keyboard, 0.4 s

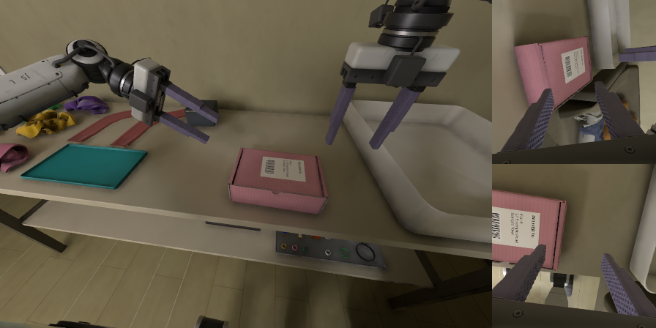R 226 207 298, 0 100 0, 98 0 -17, 80. L -89 213 353, 85 50 -15, 49 -87 -9, 60. Base. Head 9 43. Camera 389, 0 68 73, 100 0 0

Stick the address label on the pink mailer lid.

esc
